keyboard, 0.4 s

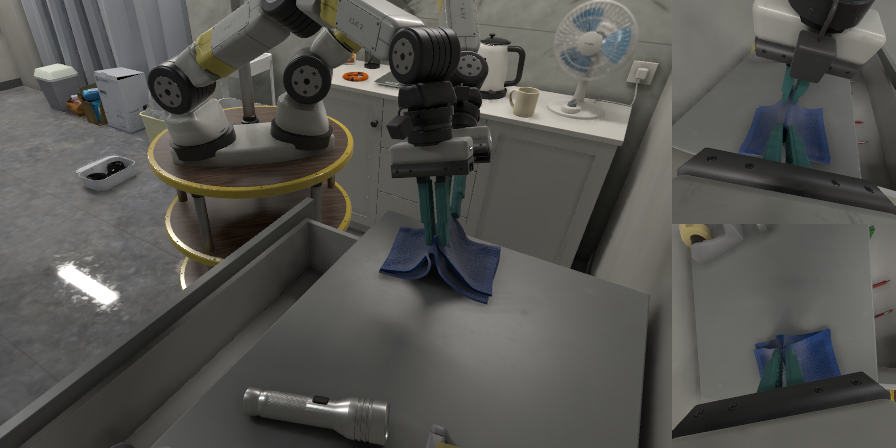R 155 396 547, 13 93 -34, -89 26 38, 8. L 191 398 626, -17 60 -78, -88 25 39, 8. Camera 654, 0 56 83, 100 0 0

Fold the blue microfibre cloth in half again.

R> a3 r52 s49 k7 e6 l13 x3 L> d6 r52 s53 k7 e6 l13 x4
